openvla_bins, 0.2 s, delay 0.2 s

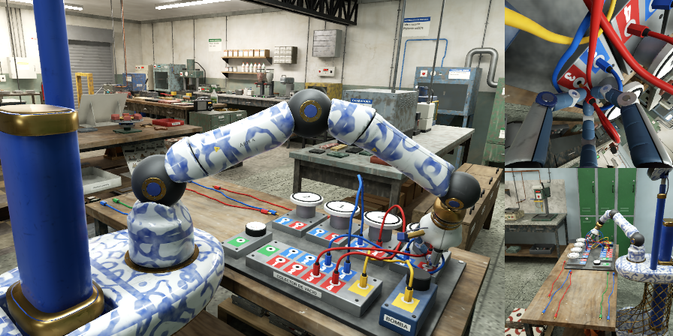R 438 208 889, 15 65 74, 32 -74 59, 9, tips 0 -13 144, 12 4 145, -11 5 145. Base. Camera 1363, 3 -96 -26

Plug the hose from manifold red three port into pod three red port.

128 131 129 128 128 128 16 128 128 128 128 128 128 128 128 128 128 128 128
